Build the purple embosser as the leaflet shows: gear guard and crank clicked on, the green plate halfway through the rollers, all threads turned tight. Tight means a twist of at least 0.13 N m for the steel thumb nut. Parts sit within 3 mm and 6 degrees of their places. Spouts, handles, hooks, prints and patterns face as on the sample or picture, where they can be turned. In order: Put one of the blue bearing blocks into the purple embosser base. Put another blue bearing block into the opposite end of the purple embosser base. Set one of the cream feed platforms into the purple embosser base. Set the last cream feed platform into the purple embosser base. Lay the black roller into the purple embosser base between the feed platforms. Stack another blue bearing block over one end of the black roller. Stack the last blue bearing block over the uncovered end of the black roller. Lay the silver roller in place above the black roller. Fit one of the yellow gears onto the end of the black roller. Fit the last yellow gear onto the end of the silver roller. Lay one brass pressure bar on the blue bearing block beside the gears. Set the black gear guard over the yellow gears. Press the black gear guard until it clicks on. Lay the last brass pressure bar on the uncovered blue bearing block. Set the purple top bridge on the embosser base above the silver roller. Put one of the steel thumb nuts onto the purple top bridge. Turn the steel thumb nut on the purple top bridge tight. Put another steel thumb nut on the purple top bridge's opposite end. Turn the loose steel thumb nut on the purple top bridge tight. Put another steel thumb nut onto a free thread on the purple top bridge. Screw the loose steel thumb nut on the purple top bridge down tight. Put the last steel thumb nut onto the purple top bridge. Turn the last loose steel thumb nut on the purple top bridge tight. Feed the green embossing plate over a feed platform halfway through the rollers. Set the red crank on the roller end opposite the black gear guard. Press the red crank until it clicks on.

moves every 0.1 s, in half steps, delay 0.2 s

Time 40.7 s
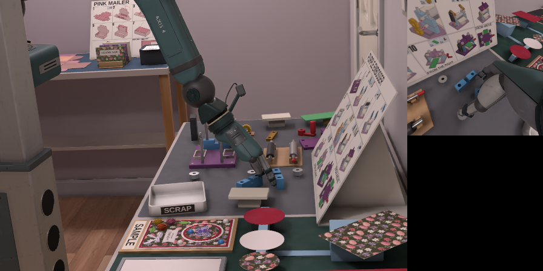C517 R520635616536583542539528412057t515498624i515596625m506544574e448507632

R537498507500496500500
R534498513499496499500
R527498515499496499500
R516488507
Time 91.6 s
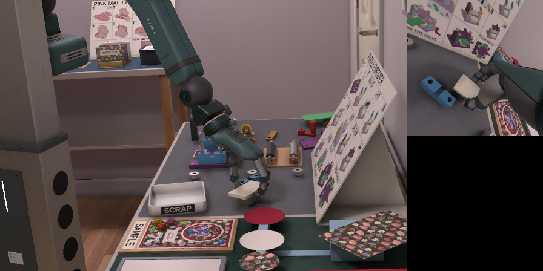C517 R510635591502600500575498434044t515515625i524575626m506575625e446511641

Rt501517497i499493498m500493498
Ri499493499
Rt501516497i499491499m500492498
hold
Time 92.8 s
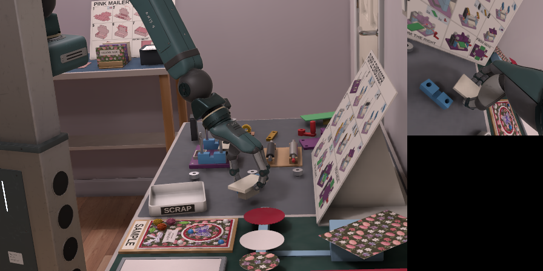C517 R510630591502600500575498434042t516517624i523575626m506575625e445508641

R497414511
R492438529500496500500
R484462549499492501500
R477484574500490503500
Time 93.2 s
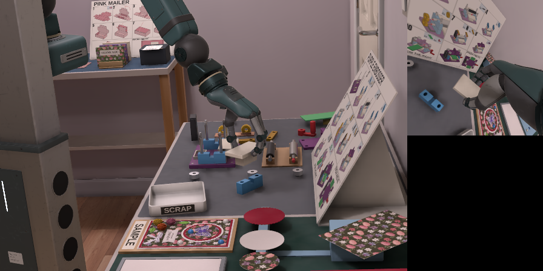C517 R509609594503600500576498435042t516517624i523575626m506575625e440490647

R471494594499486501500
R469500603499484501500
R469500606499484501500
R470500607500482503500
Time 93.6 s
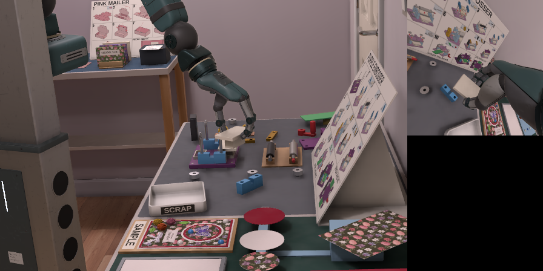C517 R504607610502600498581498441042t516517624i523575626m506575625e438483653

R469500608500482503500
R469502608499480501500
R469502608499478501500t500516497i500491498m500492498
R470500607499478501500
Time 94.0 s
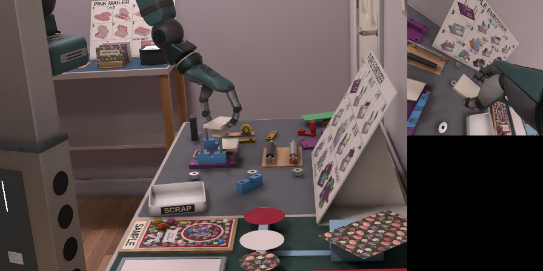C517 R497607633501600497588498452042t516517624i523575626m506575625e437476662

R470500607499478501500
R473500598499478501500
R475500584499480501500
R485504557501486501500
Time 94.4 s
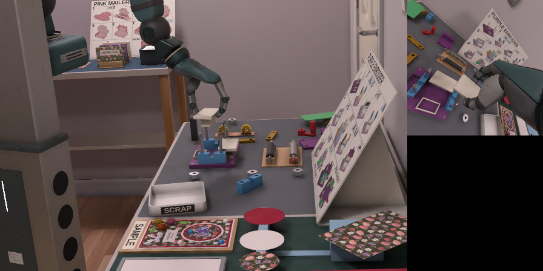C517 R489607657501600495595498470042t515517624i524574625m506575625e437471674

R494508533501494501500
hold
R500502506
hold
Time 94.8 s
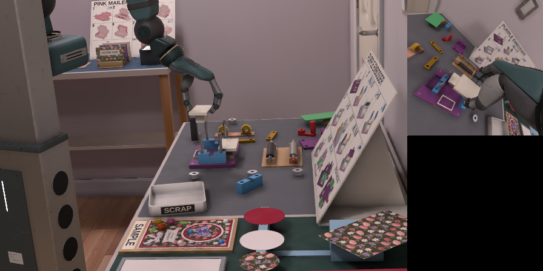C517 R487608665500600495597498476042t515517624i524574625m506575625e437470677

hold
B499500501
B492500511
B481500527
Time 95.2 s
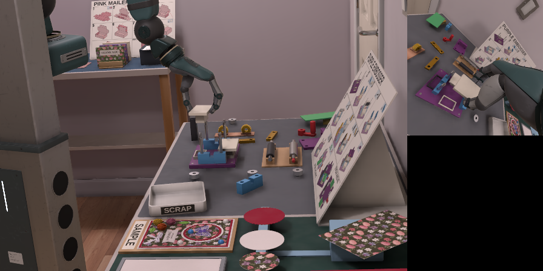C517 R487608665500600495597499476042t515517624i524574625m506575625e437470677

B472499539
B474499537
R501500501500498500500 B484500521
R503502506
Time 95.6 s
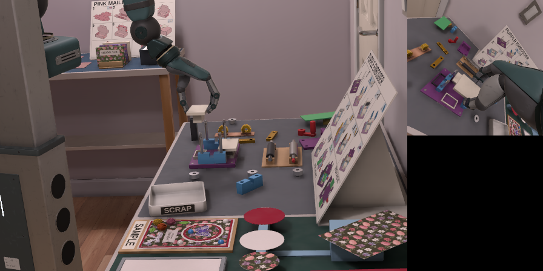C517 R484608666501600496599498485042t515517624i524574625m506575625e433470674

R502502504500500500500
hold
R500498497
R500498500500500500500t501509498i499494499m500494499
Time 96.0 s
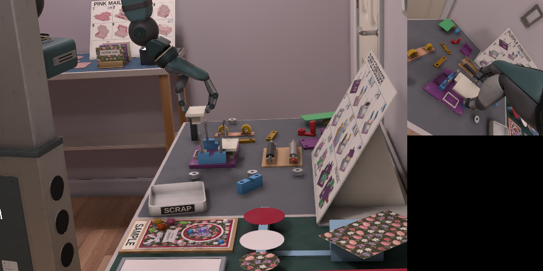C517 R484608667501600495599498486027t515527623i524568624m506569624e433470674

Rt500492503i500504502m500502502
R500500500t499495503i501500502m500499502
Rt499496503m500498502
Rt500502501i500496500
